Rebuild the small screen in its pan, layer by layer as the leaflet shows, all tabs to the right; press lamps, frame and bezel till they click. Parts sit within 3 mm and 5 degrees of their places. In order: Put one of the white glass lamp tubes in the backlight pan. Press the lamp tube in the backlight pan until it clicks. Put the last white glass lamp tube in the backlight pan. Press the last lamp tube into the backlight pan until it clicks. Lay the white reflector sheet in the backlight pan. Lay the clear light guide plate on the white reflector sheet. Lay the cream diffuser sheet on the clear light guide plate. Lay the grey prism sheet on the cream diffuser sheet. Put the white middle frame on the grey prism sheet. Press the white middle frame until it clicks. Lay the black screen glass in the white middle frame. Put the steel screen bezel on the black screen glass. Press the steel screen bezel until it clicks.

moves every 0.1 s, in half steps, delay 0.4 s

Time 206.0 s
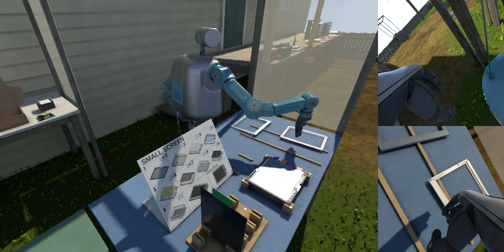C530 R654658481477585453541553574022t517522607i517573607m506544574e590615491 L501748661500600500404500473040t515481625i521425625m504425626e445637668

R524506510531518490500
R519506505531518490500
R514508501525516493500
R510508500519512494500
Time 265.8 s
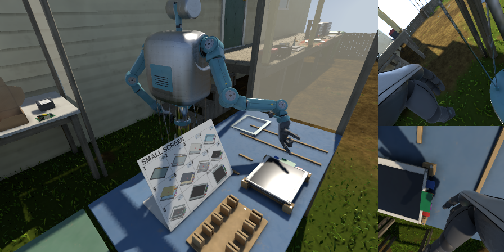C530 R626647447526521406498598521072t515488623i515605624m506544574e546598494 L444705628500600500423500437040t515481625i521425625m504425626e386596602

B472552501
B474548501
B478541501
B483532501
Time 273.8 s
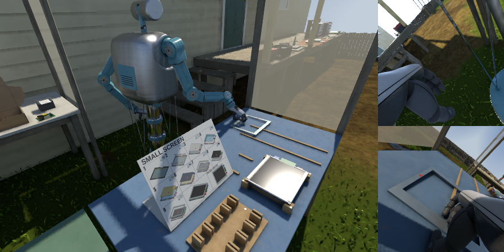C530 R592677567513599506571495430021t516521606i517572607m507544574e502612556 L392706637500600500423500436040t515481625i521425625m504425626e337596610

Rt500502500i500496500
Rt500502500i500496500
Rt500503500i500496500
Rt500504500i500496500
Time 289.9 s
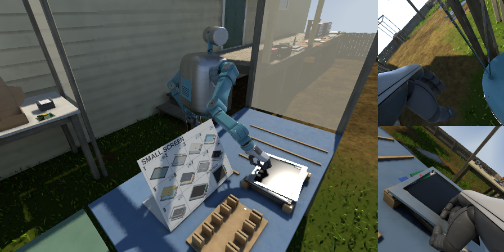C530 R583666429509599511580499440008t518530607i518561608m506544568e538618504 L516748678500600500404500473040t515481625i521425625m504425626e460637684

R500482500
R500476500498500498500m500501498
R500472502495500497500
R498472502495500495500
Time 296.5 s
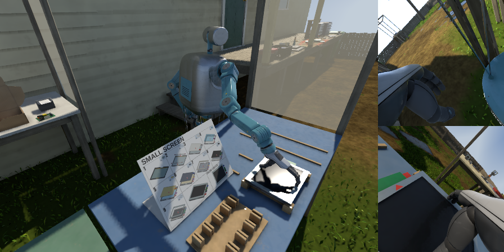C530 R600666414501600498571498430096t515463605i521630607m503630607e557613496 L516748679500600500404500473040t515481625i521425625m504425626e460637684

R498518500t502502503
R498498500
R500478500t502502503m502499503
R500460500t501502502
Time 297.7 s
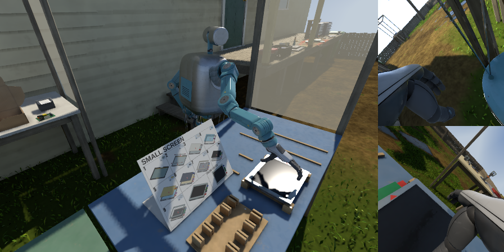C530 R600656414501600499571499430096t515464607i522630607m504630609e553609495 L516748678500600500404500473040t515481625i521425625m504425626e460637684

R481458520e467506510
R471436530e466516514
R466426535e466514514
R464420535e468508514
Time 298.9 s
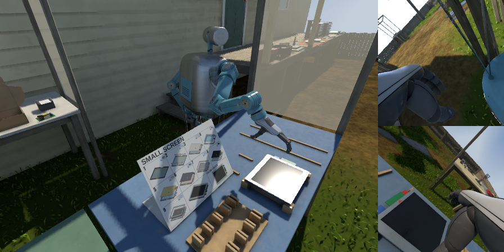C530 R587629426501600499571498430096t515464607i522630607m504630608e540610500 L516748678500600500404500473040t515481625i521425625m504425626e460637684

hold
hold
hold
hold
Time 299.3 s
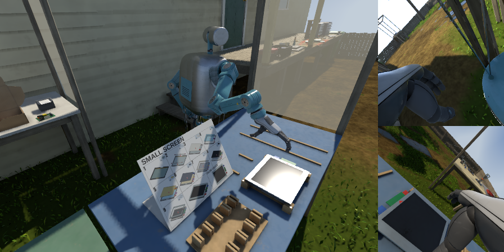C530 R587628426501600499571499430096t515464607i522630607m504630608e540610500 L516748678500600500404500473040t515481625i521425625m504425626e460637684

hold
hold
hold
hold
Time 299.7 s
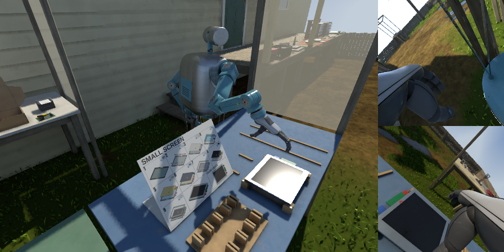C530 R587628426501600499571499430096t515464607i522630607m504630608e540610500 L516748678500600500404500473040t515481625i521425625m504425626e460637684

hold
hold
hold
hold
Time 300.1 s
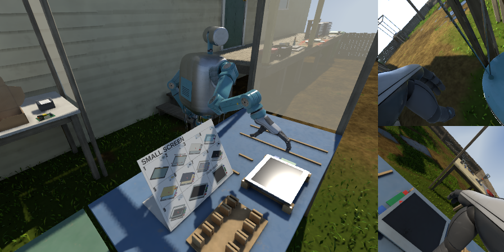C530 R587628426501600499571499430096t515464607i522630607m504630608e540610500 L516748678500600500404500473040t515481625i521425625m504425626e460637684

done
